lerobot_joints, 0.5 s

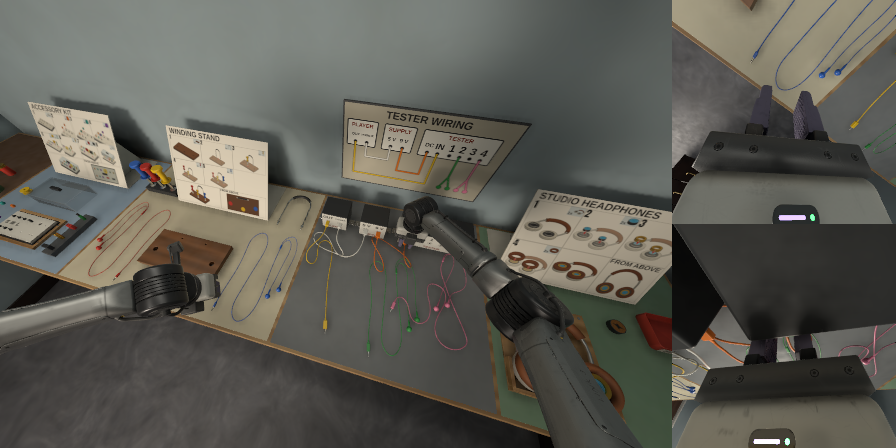R joints 59 25 -66 56 61 -82 42, 645 -248 50, 0 0 -100, -26 -96 0, 22. L joints 89 69 -111 130 -123 70 -96, 423 322 179, 30 7 -95, 26 -97 1, 30. Torso joints 397. Base. Head 0 54. Camera 233 0 736, 58 0 -81, 0 -100 0
{"right_j1.pos": 58.7, "right_j2.pos": 25.1, "right_j3.pos": -65.6, "right_j4.pos": 55.8, "right_j5.pos": 61.5, "right_j6.pos": -82.0, "right_j7.pos": 41.8, "right_grip.pos": 24, "left_j1.pos": 89.5, "left_j2.pos": 68.8, "left_j3.pos": -111.0, "left_j4.pos": 129.7, "left_j5.pos": -122.8, "left_j6.pos": 70.2, "left_j7.pos": -96.2, "left_grip.pos": 32, "t1.pos": 396.8, "forward.pos": 0.0, "left.pos": 0.0, "turn_left.pos": 0.0, "pan.pos": 0.0, "tilt.pos": 54.4}

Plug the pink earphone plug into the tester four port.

{"right_j1.pos": 58.7, "right_j2.pos": 25.8, "right_j3.pos": -65.5, "right_j4.pos": 57.5, "right_j5.pos": 61.5, "right_j6.pos": -82.7, "right_j7.pos": 42.6, "right_grip.pos": 34, "left_j1.pos": 89.5, "left_j2.pos": 68.8, "left_j3.pos": -111.0, "left_j4.pos": 129.7, "left_j5.pos": -122.9, "left_j6.pos": 70.2, "left_j7.pos": -96.2, "left_grip.pos": 32, "t1.pos": 396.7, "forward.pos": 0.1, "left.pos": 0.0, "turn_left.pos": 0.0, "pan.pos": -0.1, "tilt.pos": 54.4}
